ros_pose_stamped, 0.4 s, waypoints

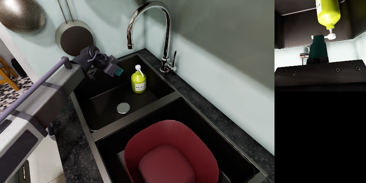R 620 388 848, 62 0 -79, 0 100 0, 0. Camera 409 -214 1367, 31 61 -73, 87 -50 -5
pose: {position: {x: 0.6200, y: 0.3879, z: 0.8477}, orientation: {x: 0.001, y: 0.946, z: 0.001, w: 0.325}}
gripper: {position: 0.0000}

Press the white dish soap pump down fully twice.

pose: {position: {x: 0.7148, y: 0.4115, z: 0.8473}, orientation: {x: 0.000, y: 0.945, z: -0.002, w: 0.326}}
gripper: {position: 0.0004}
